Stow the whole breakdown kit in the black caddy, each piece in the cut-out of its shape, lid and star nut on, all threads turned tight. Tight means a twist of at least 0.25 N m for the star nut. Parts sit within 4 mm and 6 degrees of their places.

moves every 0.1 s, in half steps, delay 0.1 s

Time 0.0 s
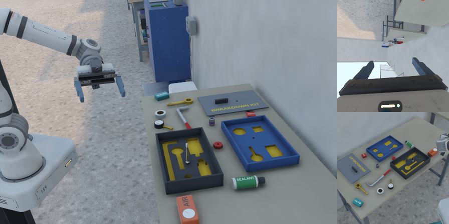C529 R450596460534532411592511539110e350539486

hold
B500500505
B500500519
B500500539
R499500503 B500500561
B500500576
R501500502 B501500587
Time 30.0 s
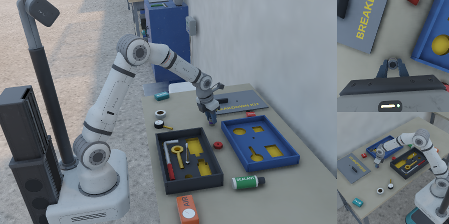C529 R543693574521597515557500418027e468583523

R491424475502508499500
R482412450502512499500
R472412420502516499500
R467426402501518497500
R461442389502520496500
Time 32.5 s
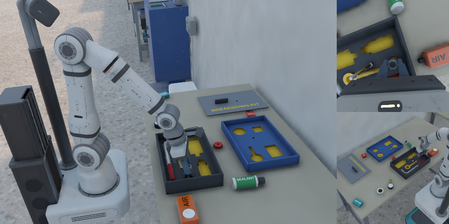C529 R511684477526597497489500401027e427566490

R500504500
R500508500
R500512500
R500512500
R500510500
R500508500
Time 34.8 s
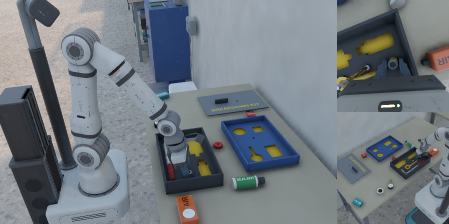C529 R511691477526597497489500401034e432567489

R511442498500498500500
R526442495498496501500
R556452487498494501500
R583468482498492501524
R608488475498488501500
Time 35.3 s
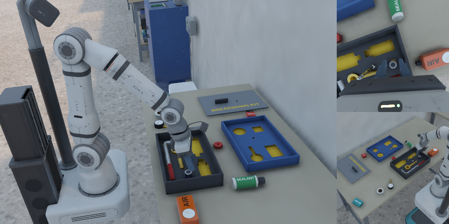C529 R516678476526597497491499400034e428566490

R617502474496486501500
R618510473498486504500
R617514474500486507500
R609520477503486508500
R595526481503488508500
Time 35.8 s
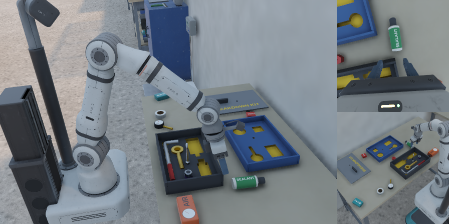C529 R545678470522597499503498400058e454572485

R565532486502492506500
R538534492
R512522497500498500500
hold
R500500500
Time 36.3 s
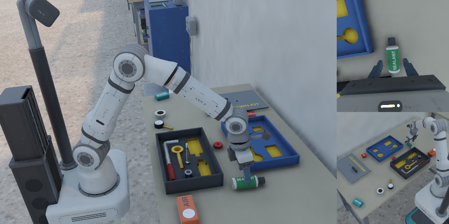C529 R560685467517598501509500400058e471580481

hold
hold
R500502500
R502506499
R502508499
R502508499
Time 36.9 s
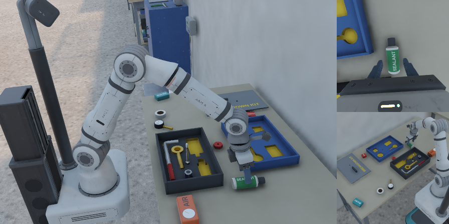C529 R560686467518598501510500400058e471580481

R500508500
R500510500
R500510500
R503510501
R503510501
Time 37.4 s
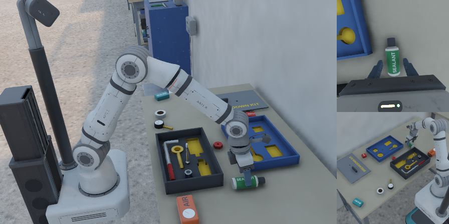C529 R560688467518598501510500400058e473581481

R503510501
R500510500
R500510500
R502510499
R502510499
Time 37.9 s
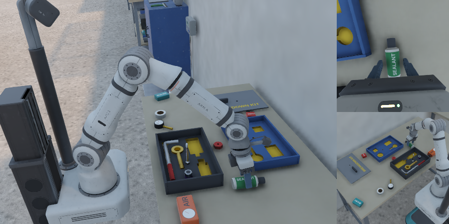C529 R561691467518598501510500400058e474582481

R503510501
R501510502500500500477
hold
R500504500
hold
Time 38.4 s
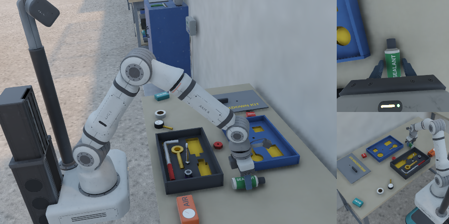C529 R561693467518598501510500400048e476583481

hold
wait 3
R500480500500494500500
R498458501498486501500
R491436504498468501500
R480428510497450502500
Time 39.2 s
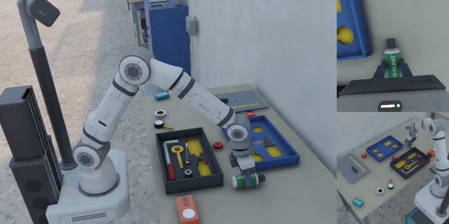C529 R561690467518598502514499401039e474582481

R469432518495438503500
R459444524494432502500
R449460528494430502500
R443472530496430501500
R441484534497432502500
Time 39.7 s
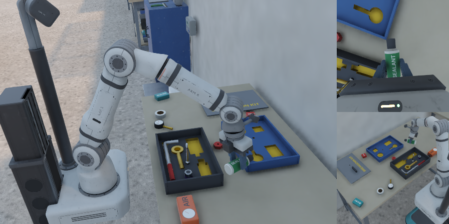C529 R553675472514599505562495422039e463576484

R441490534499432503500
R441496534502430503500
R436500534504430507500
R435508535506432506500
R436516537508434505500
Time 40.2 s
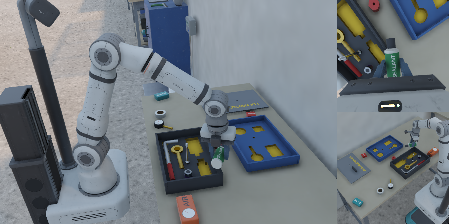C529 R537673480507599511596497471039e452571486

R448532529507444503500
R464546521506456501500
R482550509503476501500
R494542502502490499500
R500524500
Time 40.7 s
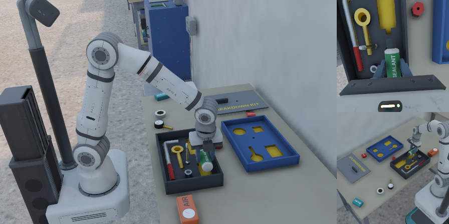C529 R526682487498599517599499514039e451571487

hold
hold
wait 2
R500502500
R499508498
R499512498
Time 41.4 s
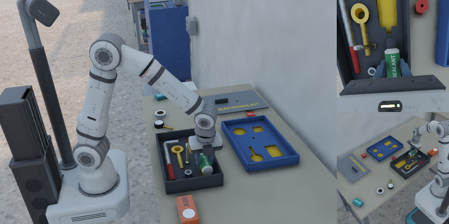C529 R526685487499599517599499515039e453572487

R500512500
R500510500
R500508500
R500506500
R500506500
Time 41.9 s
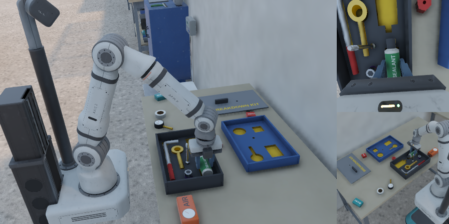C529 R526688486499599517599499515039e455572486

R500508500
R500510500
R500512500
R499510498
R497504499
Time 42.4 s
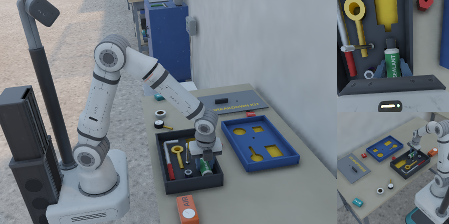C529 R526691486499599517599499515039e457573486

hold
hold
hold
R500500500500500500510
R500498500500500500508
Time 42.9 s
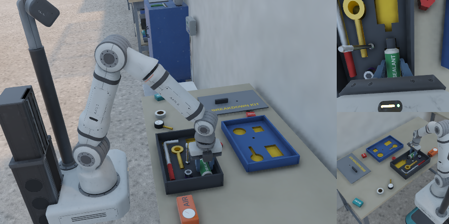C529 R526692486499599517599499515039e457573486

hold
hold
R500500500
hold
hold
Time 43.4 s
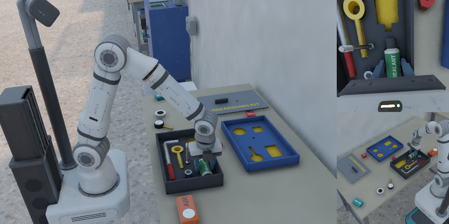C529 R526692486499599517599499515047e457573486

hold
R500500500
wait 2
R500480500
R499458498
R496438491497500499500
R491436479492500498500
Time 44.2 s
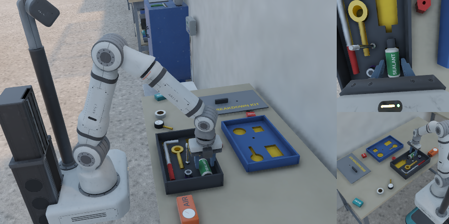C529 R525686486499599517599499515047e455572487

R483448452483500492500
R471464423477502486526
R461484396473502484500
R456498385471500485500
R451510381471500495500
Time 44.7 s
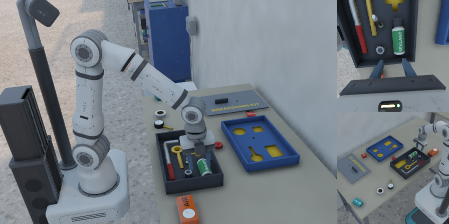C529 R519677469508600500599492515056e440568487

R449514381472500504500
R453520387473502510500
R457526401475502509500
R470532431482502505500
R482534462488500503500
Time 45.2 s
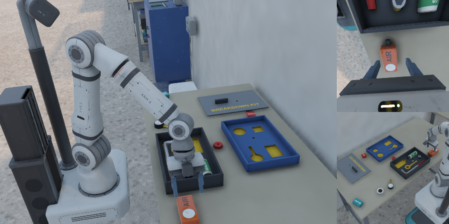C529 R508681441505597478599498515073e437568485

R495524484
hold
R499502498
hold
hold
R500502500
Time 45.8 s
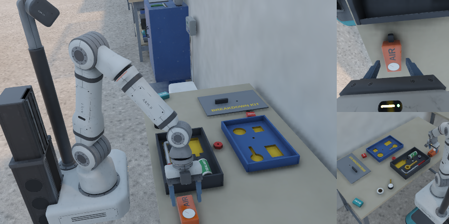C529 R507685438504597474599499515073e440568483

R499506498
R499508498
R499508498
R501508497
R501510497
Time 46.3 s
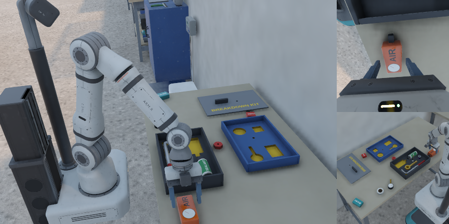C529 R507687438504596474599500515073e441569482

R501512497
R501512497
R499512496
R499510496
R501510497
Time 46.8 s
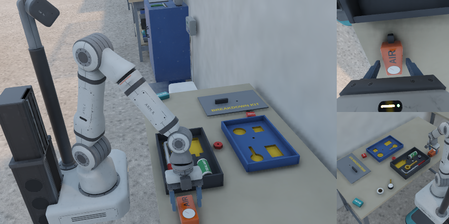C529 R507690437504597474599500515073e443569481

R501510497
R501512497
R501510497500500500469
R502508499
hold
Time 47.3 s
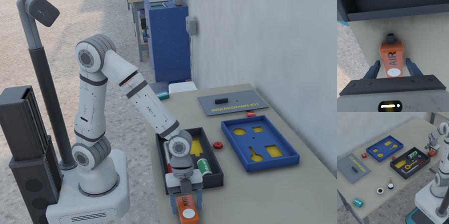C529 R507693436504597474599500515070e445570480

hold
hold
hold
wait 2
R500478500501504497500
R499454503502512496500
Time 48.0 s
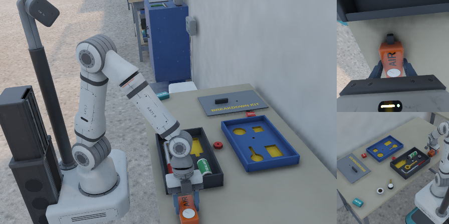C529 R507693436504597474599500515054e446570479

R500424512506530491500
R504404524511546488500
R507400541514558481500
R510408556516564480500
R512426566516566477500
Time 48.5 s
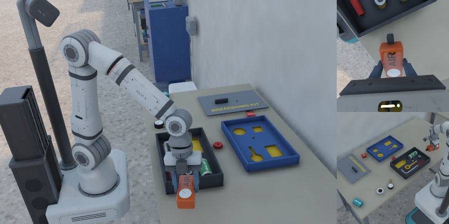C529 R508673442507598481597489480054e433567486

R515438571518564476500
R515450574518564476500
R516458576521564477500
R517466577521564477500
R517470577522564479500
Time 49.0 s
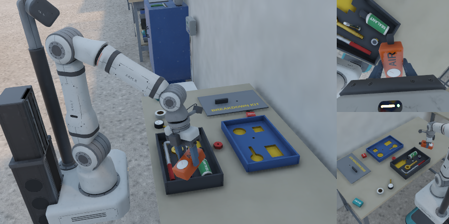C529 R511660460518598490568480429054e420566492

R515476578521564481500
R514480579523566485500
R514484579524566489500
R512486581526566495500
R512490581526566500500
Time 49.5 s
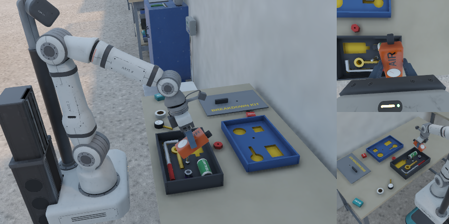C529 R514655480527596496516492402054e412567493

R512494581527566504500
R509498580525564510500
R510504582526564514500
R509510580525564520500
R509518580524564522500
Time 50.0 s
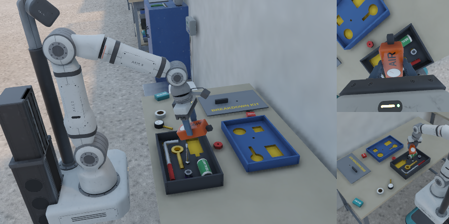C529 R517655501520598504460512409054e417566491

R508528578522562524500
R505540578521562525500
R505556571520562527500
R506570561517564527500
R504584547515562523500
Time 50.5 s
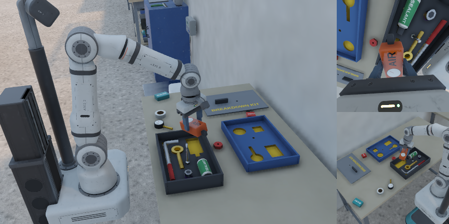C529 R518665520503599517416512447054e432567494

R500590533513558520500
R500578519510544515500
R500558507505530511500
R499530503503516505500
hold
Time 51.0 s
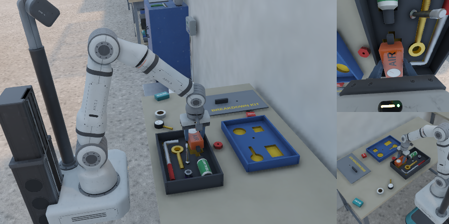C529 R519684526497597525401501483054e448570497

hold
hold
R499498498
R502502499
R502506499
R502510499
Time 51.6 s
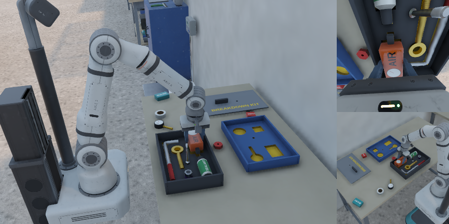C529 R519685526497597526401501484054e449570497

R500510500
R500508500
R500506500
R497504499
R499496498
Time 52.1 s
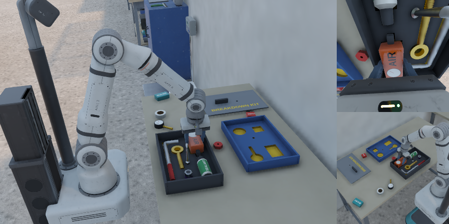C529 R519687526498597526401502484054e451571497

hold
R500496500
hold
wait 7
R500500500
R500504500
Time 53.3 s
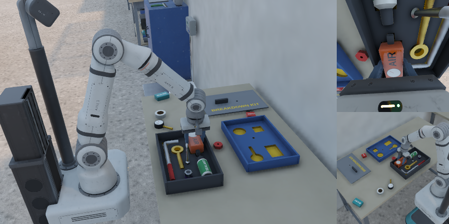C529 R519687526497597526401501484054e451571497

R500496500
hold
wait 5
R499498498
R499500498
hold
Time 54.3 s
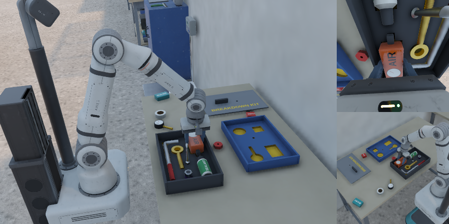C529 R519687526497597526401501484054e451571497

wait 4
R499500498
R497500499
hold
R498500501
R499500503
R501500502
R502500499
hold
R503498498
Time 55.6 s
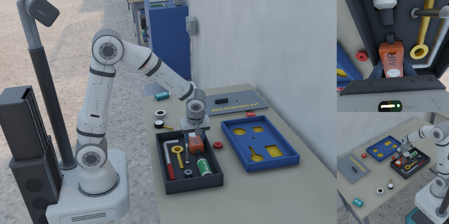C529 R519687526497597526401501484054e451571497

hold
R501500497
R498500497
hold
R496498498
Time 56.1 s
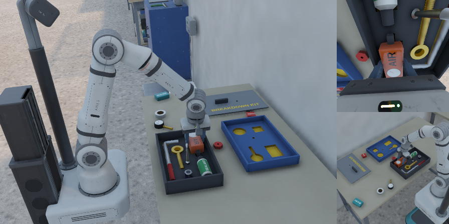C529 R519687526497597526401501484054e451571497

R493498500
R495498503
R496498505
R499500506
R501500504
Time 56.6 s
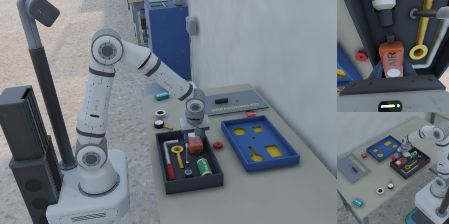C529 R519687526497597526401501485054e450571497

R500498500
R499498498
R499498498500502500500
R499500498
hold
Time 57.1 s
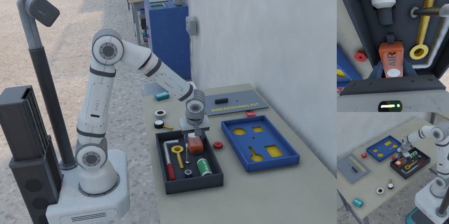C529 R518688526497597526401501485054e451571497

R500500500
R500500500
R500500500
R500500500
hold
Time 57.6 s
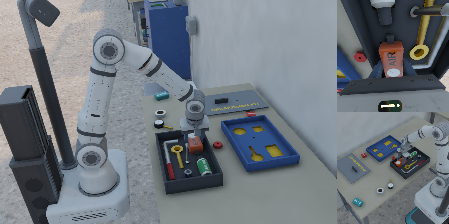C529 R519689526497597526401501485054e452571497

R499500498
R499500498
R500500500
R500500500
R500500500
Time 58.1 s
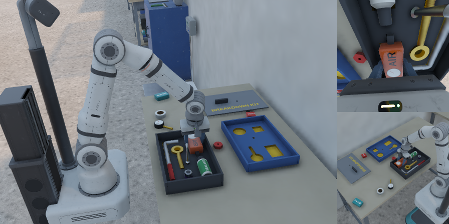C529 R519690526497597526401501485054e452571498

R499500498
R499500498
R500500500
R500500500
R500500500
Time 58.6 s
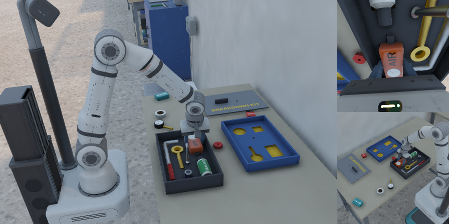C529 R519690526497597526401501485054e453572498

R497500499
R499500498
R500500500
R500502500
hold
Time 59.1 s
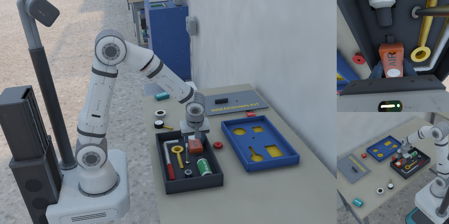C529 R519691526497597526401501485054e453572498

R500502500500500500500
R498500501
R498500501502500499500
hold
R500496500500500500500
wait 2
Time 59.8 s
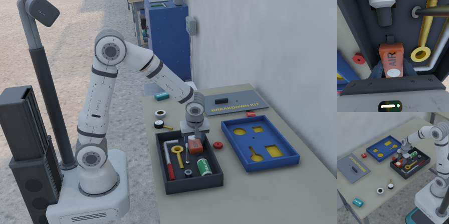C529 R519691526497597526401501485054e453572498

hold
hold
R500500500500500500510
R500500500500500500506
hold
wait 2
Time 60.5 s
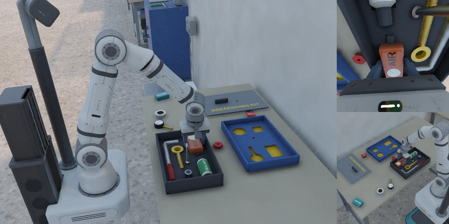C529 R519691526497597526401501485060e453572498

hold
R499478498
R498456501500498500500
R494436509500488493500
R488432522500474488500
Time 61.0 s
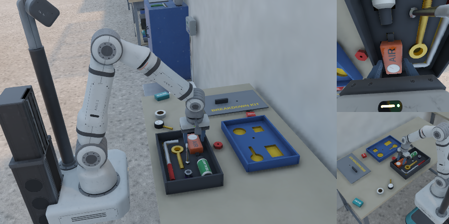C529 R518685526497597526401502484060e450571497

R479444545497460481500
R472462563494450473515
R464482573491444468500
R463494574489442464500
R466504572487442465500
